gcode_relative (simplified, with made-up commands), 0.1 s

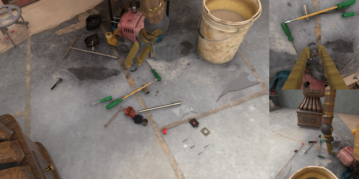R 827 382 64, -15 34 -93, -96 17 22, 35. Camera 432 -293 983, 28 48 -83, 83 -56 -5

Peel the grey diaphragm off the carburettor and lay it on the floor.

G91 G1 X0.0 Y0.0 Z0.0 A0.0 B0.0 C0.0 S32.4
